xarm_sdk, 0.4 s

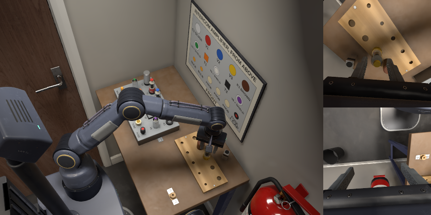R 329 -301 222, 0 1 -100, -3 100 0, 110. L 593 44 96, 0 1 -100, -73 69 1, 45. Camera 166 -464 1224, 23 56 -80, 92 -39 0
right.set_servo_cartesian([329.4, -300.8, 221.7, 179.7, 0.3, -178.4])
right.set_gripper_position(850)
left.set_servo_cartesian([592.9, 44.4, 96.1, 179.7, 0.4, -133.5])
left.set_gripper_position(346)

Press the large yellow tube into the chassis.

right.set_servo_cartesian([329.6, -300.8, 221.7, 179.7, 0.3, -178.4])
left.set_servo_cartesian([593.5, 44.6, 61.7, 179.7, 0.4, -133.5])
